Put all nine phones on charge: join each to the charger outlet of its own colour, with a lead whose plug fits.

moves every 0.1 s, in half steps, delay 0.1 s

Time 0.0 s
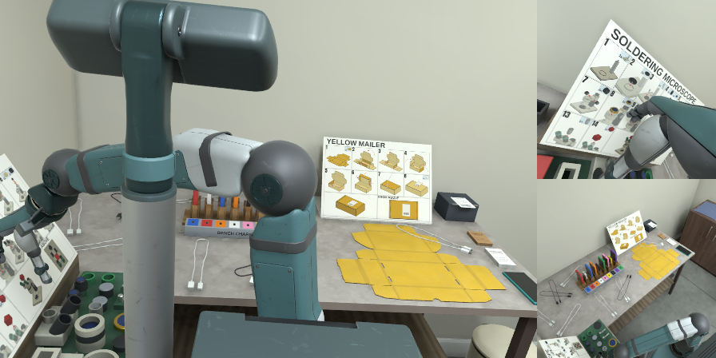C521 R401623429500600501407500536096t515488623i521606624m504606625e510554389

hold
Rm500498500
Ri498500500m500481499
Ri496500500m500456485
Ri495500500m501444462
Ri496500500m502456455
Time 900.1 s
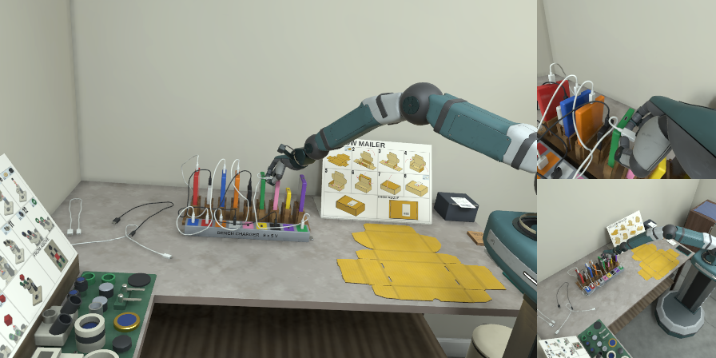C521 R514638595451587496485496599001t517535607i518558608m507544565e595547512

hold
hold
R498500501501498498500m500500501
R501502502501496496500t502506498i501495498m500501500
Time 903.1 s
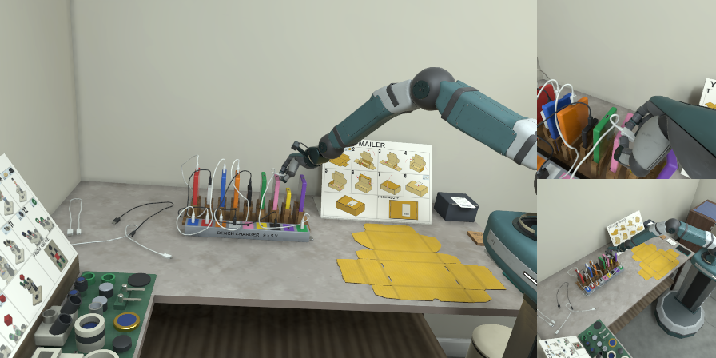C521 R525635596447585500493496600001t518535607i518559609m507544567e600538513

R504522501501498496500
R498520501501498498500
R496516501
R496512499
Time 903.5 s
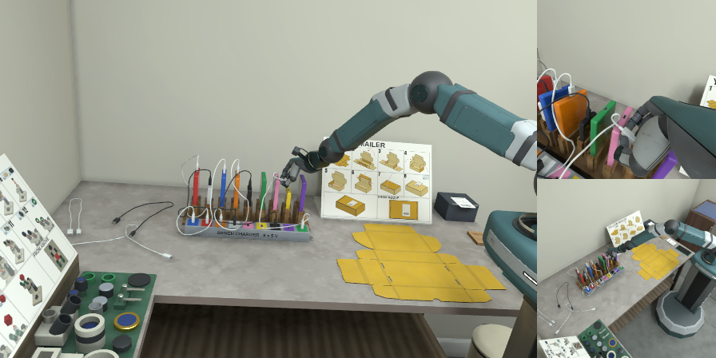C521 R526639596450586499491495599001t518535607i518559609m507544567e600541513

R498508499
hold
hold
hold
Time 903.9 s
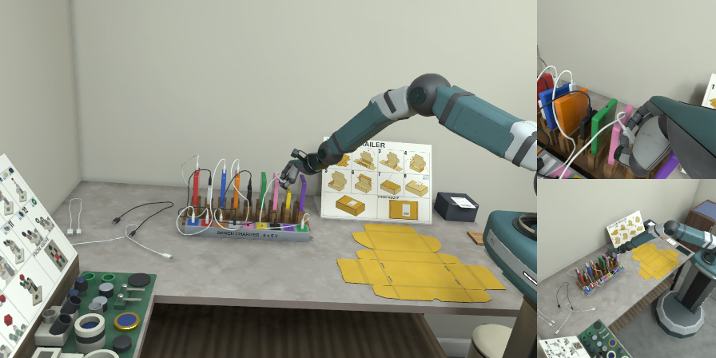C521 R526640596450586499491495599001t518535607i518559609m507544567e599542514

R501490502499502502500
R501478504499504504500
R501466504500504506500
R496464501500504506500t500503499i501496498m500500501
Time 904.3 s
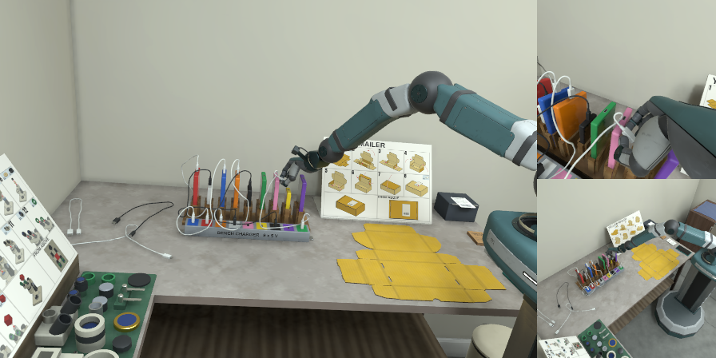C521 R526637596448585500493496600001t518535607i518559609m507544567e600541513

R477478499499500504500
R457492496499496502500
R451500498
R456504498500496500500
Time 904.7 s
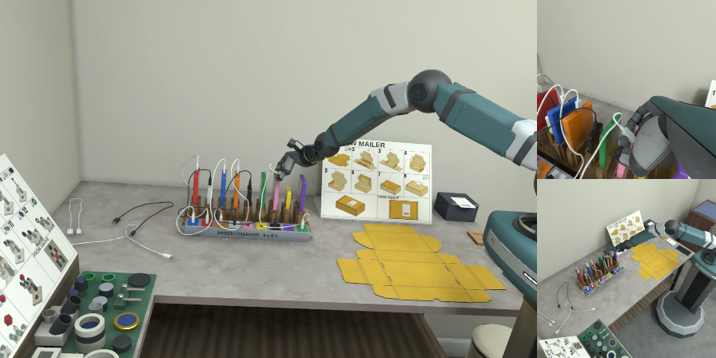C521 R519633596445584499493496600001t518535607i518559608m507544568e599540512

R474510497500496500500
R493516498
R504512499
R511504501501502502500
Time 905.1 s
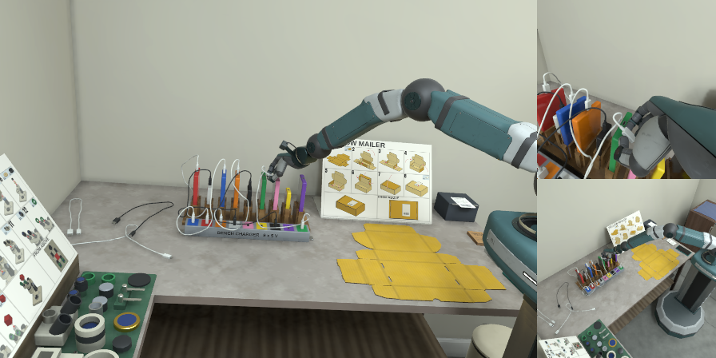C521 R515636595446584498491496599001t518535607i518559608m507544568e596545512

R515498502
R515498502
R513498500
R511496501500500500500
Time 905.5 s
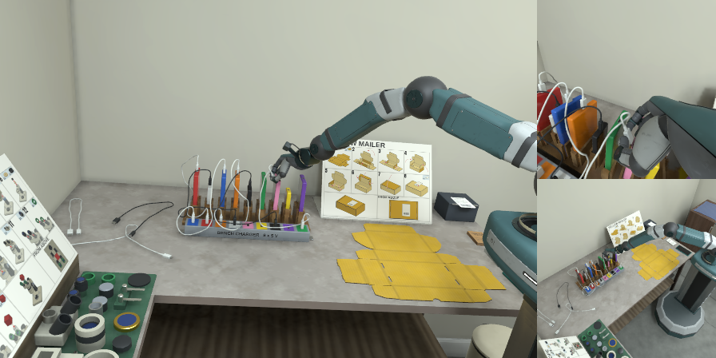C521 R518636596445584499492496600001t518535607i518559608m507544568e597544512

R508498500
hold
R500500500
hold
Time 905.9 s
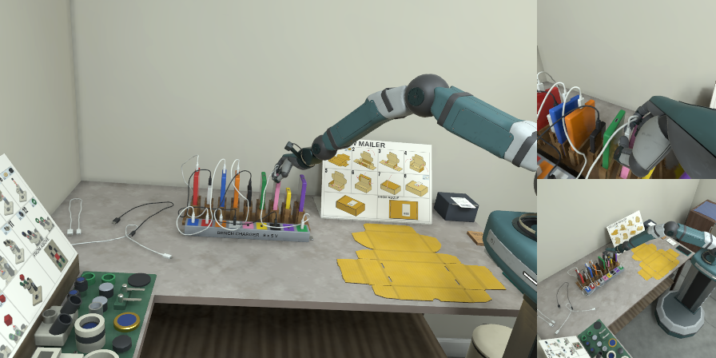C521 R519635596445584500492495600001t518535607i518559608m507544568e598542512

R500500500500500500500
hold
R502500499
R504502499
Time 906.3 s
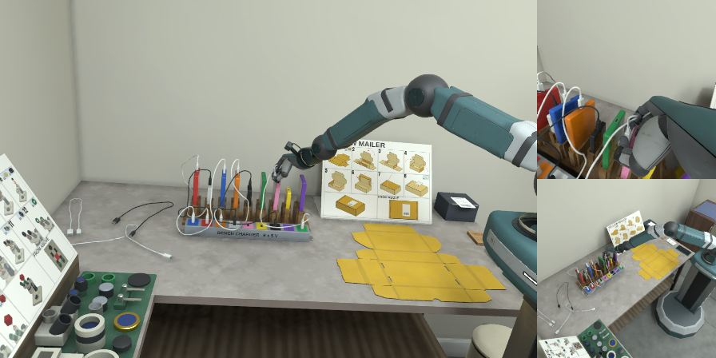C521 R519635596445584500492495600001t518535607i518559608m507544568e598542512

R506502500
R506500500
hold
Rt500504498i501495497m500500499
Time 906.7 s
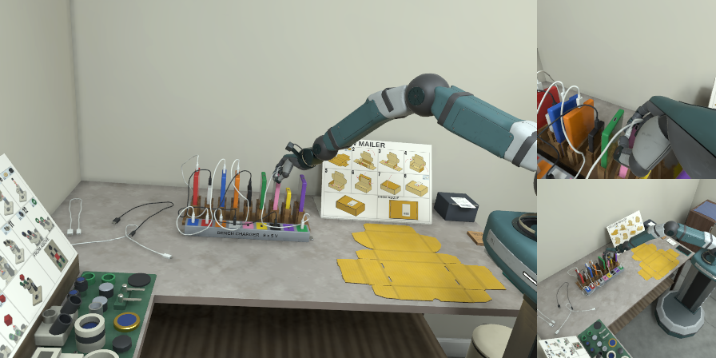C521 R520635596445584500492495600001t518535607i518559608m507544568e598542513

hold
Ri500496498
hold
Rm500500501
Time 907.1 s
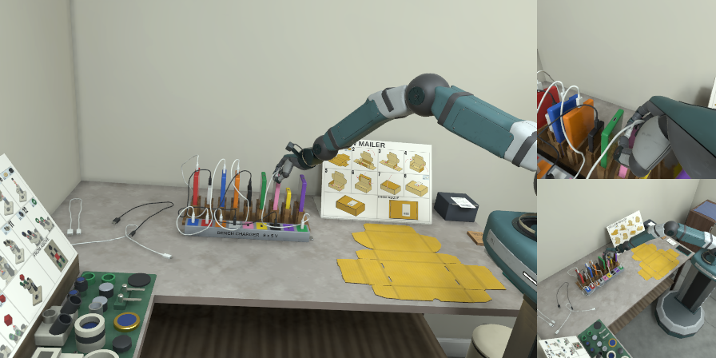C521 R520635596445584500492495600001t518535607i518559608m507544567e598542513

R498498499
R494494500
R489490499
R485490498500498500500
